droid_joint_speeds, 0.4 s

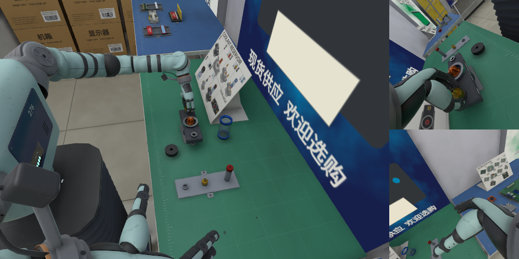R joints -3 93 54 129 -108 91 -89, 362 -302 529, 44 75 -48, 71 -63 -33, 81, tips 13 -10 103, 18 89 104, 3 90 105. L joints 36 50 -22 65 119 -94 -46, 507 355 88, -1 1 -100, -28 96 1, 24, tips 14 -22 104, 20 -58 105, 4 -58 105. Torso joints 313. Base. Camera 352 -412 801, 17 65 -74, 98 -22 3

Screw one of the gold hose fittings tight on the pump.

[0.00, 0.01, -0.01, 0.00, 0.00, -0.01, 0.01, 0.00, 0.000, 0.000, 0.000, 0.000, 0.000, 0.000, 0.000, 0.000, 0.000, -0.53, 0.22, 0.01, 1.05, -1.62, 1.15, 2.38, 0.64, 0.000, 0.000, 0.000, 0.000, 0.000, 0.000, 0.002, -0.003, 0.000, 0.000, 0.000, 0.000, 0.000]
